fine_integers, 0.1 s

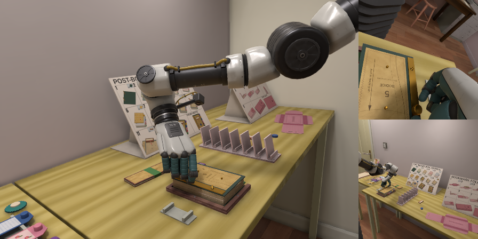R 493 -333 814, 0 0 -100, -28 96 0, 13, tips 17 27 106, 17 67 108, 6 44 74, -10 41 66, -21 39 60. Base. Camera 541 181 1092, -8 -97 -25, -99 10 -5
49342,-33298,81406,-4366,31091,41,1280,1735,2740,10607,1741,6684,10750,623,4356,7370,-972,4062,6591,-2140,3877,5975,0,0,0

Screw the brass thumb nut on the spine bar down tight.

49381,-33311,81396,-4165,31130,61,549,1735,3228,10606,1741,6204,10751,623,4368,7355,-976,4076,6576,-2121,3875,5984,0,-2,-2
